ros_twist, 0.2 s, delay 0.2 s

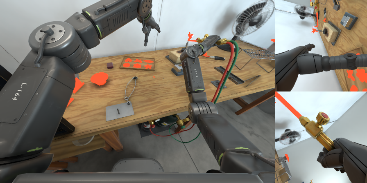R 676 -448 1017, 15 -92 -36, 49 -25 84, 0, tips 20 54 91, 17 37 54, 4 34 54, -9 31 49, -18 30 46. L 708 -44 1063, 53 29 -80, -49 87 -1, 81, tips 89 15 58, 23 -120 82, 4 -129 86, -15 -122 82, -33 -103 72. Base. Head 0 49. Camera 134 -2 1240, 66 0 -75, 0 -100 0

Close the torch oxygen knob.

right_twist: {linear: {x: -0.005, y: -0.001, z: 0.002}, angular: {x: 0.00, y: 0.00, z: 0.00}}
right_gripper: {position: 0.000}
right_thumb: {thumb_x: 0.000, thumb_y: 0.000, thumb_z: 0.000}
right_index: {index_x: 0.000, index_y: 0.000, index_z: 0.000}
right_middle: {middle_x: 0.000, middle_y: 0.000, middle_z: 0.000}
right_ring: {ring_x: 0.000, ring_y: 0.000, ring_z: 0.000}
right_little: {little_x: 0.000, little_y: 0.000, little_z: 0.000}
left_twist: {linear: {x: 0.000, y: 0.000, z: 0.000}, angular: {x: 0.00, y: 0.00, z: 0.00}}
left_gripper: {position: 0.081}
left_thumb: {thumb_x: 0.000, thumb_y: 0.000, thumb_z: 0.000}
left_index: {index_x: 0.000, index_y: 0.000, index_z: 0.000}
left_middle: {middle_x: 0.000, middle_y: 0.000, middle_z: 0.000}
left_ring: {ring_x: 0.000, ring_y: 0.000, ring_z: 0.000}
left_little: {little_x: 0.000, little_y: 0.000, little_z: 0.000}
cmd_vel: {linear: {x: 0.000, y: 0.000}, angular: {z: 0.00}}
head: {pan: 0.00, tilt: 0.00}
